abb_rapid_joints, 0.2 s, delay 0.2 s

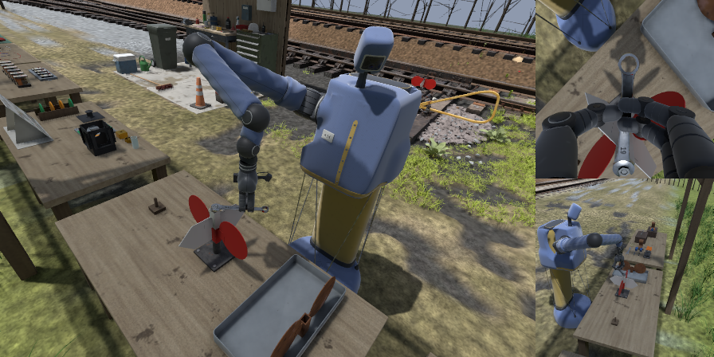R joints 120 28 -113 120 -70 19 136, 634 -74 253, -1 0 -100, 72 69 -1, 0, tips 0 -15 159, 15 0 154, -15 0 155. Torso joints 626. Base. Camera 1203 503 945, -63 -54 -56, -68 73 6
MoveAbsJ [120.1,27.9,-113.1,120.1,-70.0,19.1,136.1], vmax, fine, tool0;
g_MoveTo 0.0;
Set_thumb [0.0,-14.9,159.1];
Set_index [15.2,0.1,154.5];
Set_middle [-15.2,0.2,154.8];
Set_torso [626.1];
Set_base [0.0,0.0,0.0];

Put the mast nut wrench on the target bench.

MoveAbsJ [120.9,24.0,-114.9,115.9,-71.3,24.0,136.7], vmax, fine, tool0;
g_MoveTo 11.8;
Set_thumb [0.0,-19.1,159.6];
Set_index [15.2,17.9,160.5];
Set_middle [-15.2,17.9,160.7];
Set_torso [624.9];
Set_base [-0.1,0.0,0.0];
